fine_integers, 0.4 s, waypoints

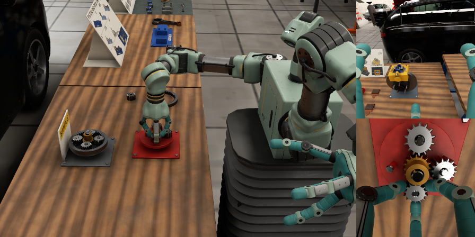R 465 -90 929, 0 0 -100, -89 46 0, 32, tips 0 -24 146, 22 11 146, -20 12 145. L 217 591 1301, 98 3 -19, 11 -89 44, 142, tips 0 82 147, 71 -41 147, -71 -41 147. Base. Camera 432 1140 1793, -3 -84 -54, -100 2 2
46498,-9004,92907,-16302,26838,-6,3200,0,-2446,14612,2185,1121,14579,-1986,1159,14520,21741,59052,130085,21662,5384,17968,14210,0,8201,14657,7108,-4104,14653,-7108,-4105,14653,0,0,0

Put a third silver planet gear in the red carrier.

46474,-9049,92710,-16293,26841,-17,1680,0,-1036,14010,687,-87,13777,-853,362,13918,21737,59049,130088,21673,5366,17984,14210,0,8202,14656,7110,-4105,14652,-7110,-4106,14652,-9,-11,-1
